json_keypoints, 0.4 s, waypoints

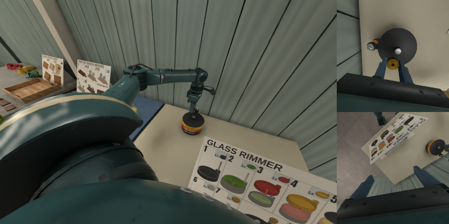R 478 -61 1342, 0 0 -100, 0 100 0, 110. L 534 368 987, -2 1 -100, -94 -35 2, 30. Base. Head 50 41. Camera 84 64 1421, 49 57 -66, 76 -65 0
{"right": {"points": [478.3, -60.6, 1461.8, 478.3, -125.6, 1341.8, 478.4, 4.4, 1341.8]}, "left": {"points": [536.2, 367.1, 1106.7, 510.1, 359.0, 987.2, 557.2, 376.8, 986.3]}, "base": [0.0, 0.0, 0.000], "head": [0.867, 0.721]}

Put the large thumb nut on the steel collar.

{"right": {"points": [478.3, -60.6, 1461.9, 478.2, -125.5, 1341.9, 478.2, 4.5, 1341.9]}, "left": {"points": [590.0, 393.3, 1100.0, 581.5, 388.3, 980.0, 595.6, 402.6, 980.1]}, "base": [-0.1, 0.0, 0.000]}
